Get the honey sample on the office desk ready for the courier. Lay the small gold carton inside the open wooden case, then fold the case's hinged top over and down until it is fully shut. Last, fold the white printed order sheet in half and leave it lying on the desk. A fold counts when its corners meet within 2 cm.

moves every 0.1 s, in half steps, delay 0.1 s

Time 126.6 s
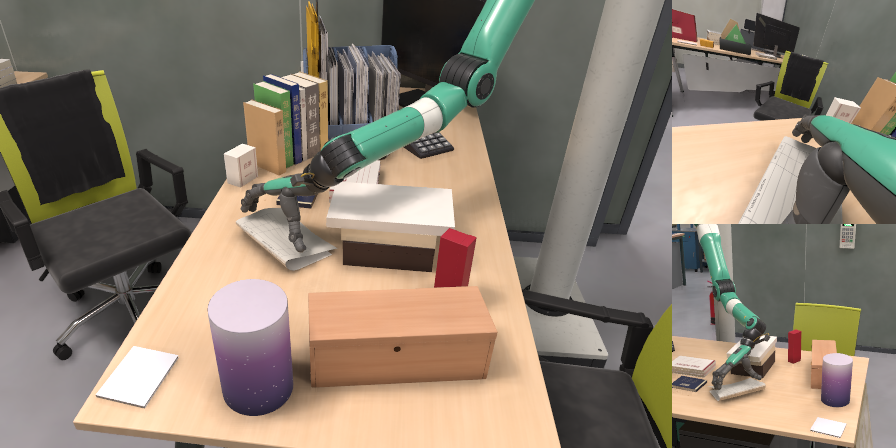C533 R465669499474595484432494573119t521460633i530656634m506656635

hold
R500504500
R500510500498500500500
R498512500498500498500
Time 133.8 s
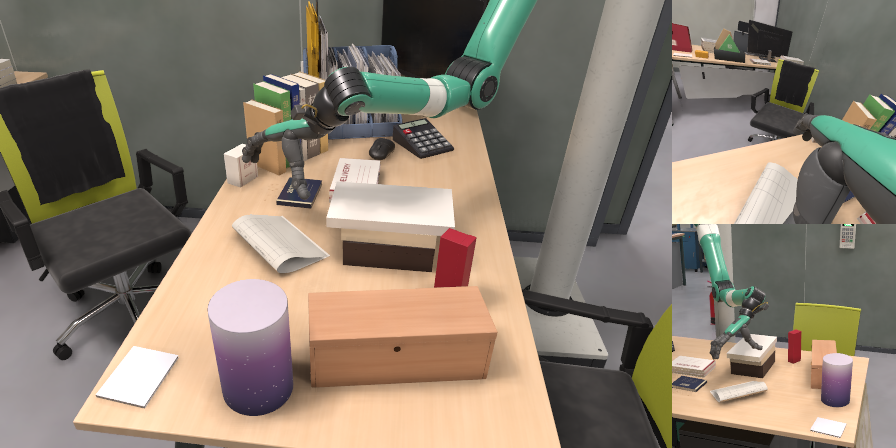C533 R472633501475595481435498576119t521458631i530659631m506660632

R535458519
R522472513
R510488506
R502496502
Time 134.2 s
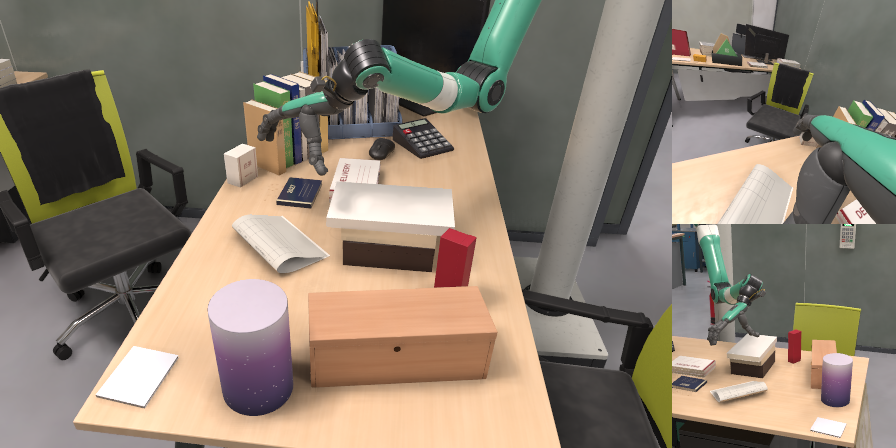C533 R478624505475595481435497576119t521458631i530659631m506659632

hold
hold
hold
hold
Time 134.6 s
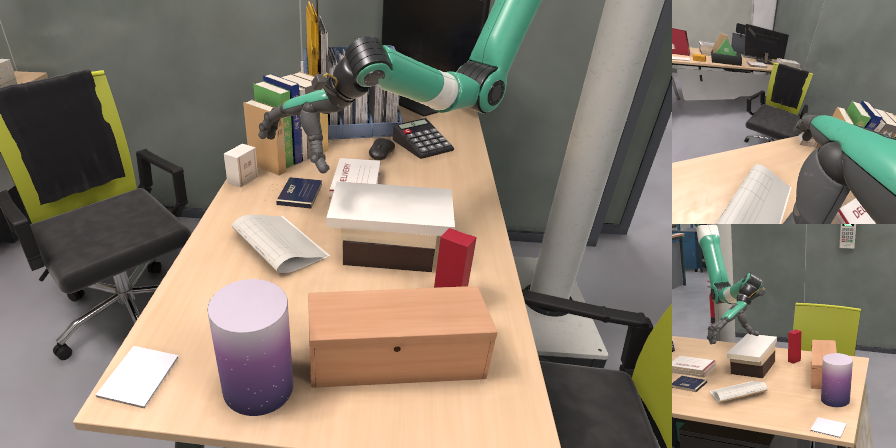C533 R478624505475595482435498576119t521458631i530659631m506659632

hold
hold
hold
hold
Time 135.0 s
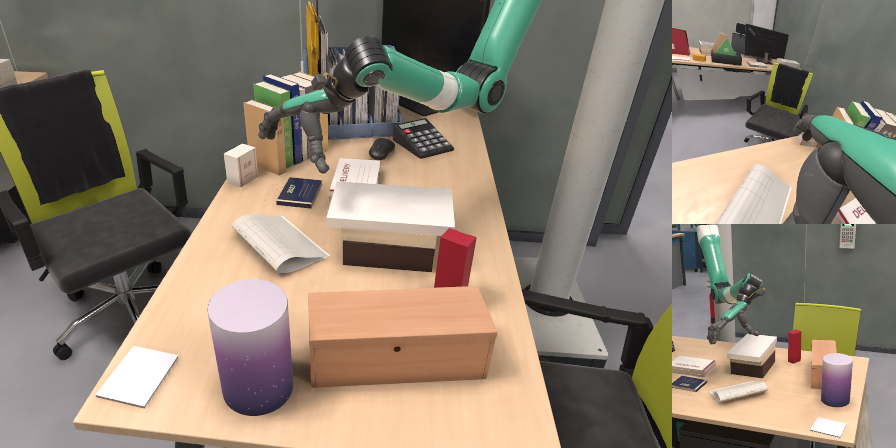C533 R478624505475595482435498576119t521458631i530659631m506659632

hold
hold
hold
hold
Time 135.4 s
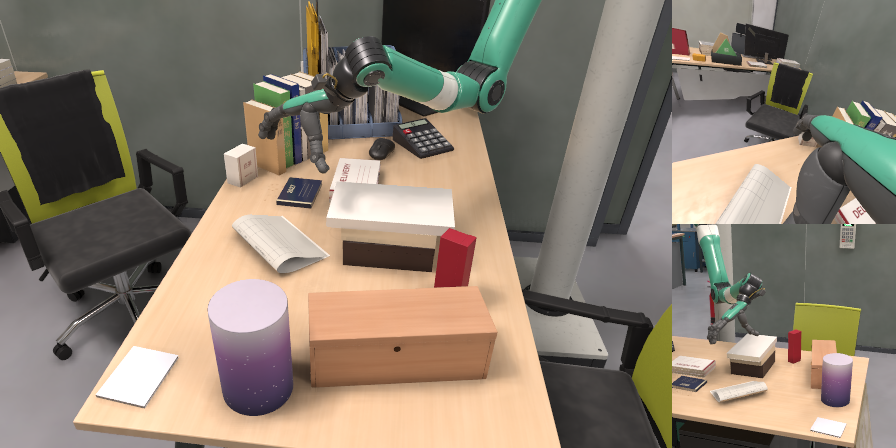C533 R478624505475595482435498576119t521458631i530659631m506659632

done
